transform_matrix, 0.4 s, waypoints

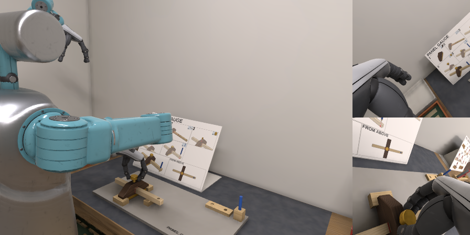R 450 -14 96, 0 0 -100, 59 -81 0, 26, tips 13 26 124, 24 67 125, 7 68 126. L 407 303 534, 0 0 -100, -100 0 0, 96, tips 15 12 123, 21 -106 124, 4 -106 125. Base. Camera -184 -694 553, 77 59 -23, 61 -79 4
right matrix: 0.806 0.592 -0.001 0.450 0.592 -0.806 0.001 -0.014 0.000 -0.001 -1.000 0.096; gripper: 0.026; thumb: 0.013 0.026 0.124; index: 0.024 0.067 0.125; middle: 0.007 0.068 0.126
left matrix: -0.001 -1.000 0.001 0.407 -1.000 0.001 -0.001 0.303 0.001 -0.001 -1.000 0.534; gripper: 0.096; thumb: 0.015 0.012 0.123; index: 0.021 -0.106 0.124; middle: 0.004 -0.106 0.125
base: 0.000 0.000 0.000

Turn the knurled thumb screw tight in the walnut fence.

right matrix: 0.038 0.999 -0.002 0.449 0.999 -0.038 0.001 -0.015 0.001 -0.002 -1.000 0.096; gripper: 0.037; thumb: 0.014 0.020 0.124; index: 0.024 0.072 0.125; middle: 0.007 0.073 0.126
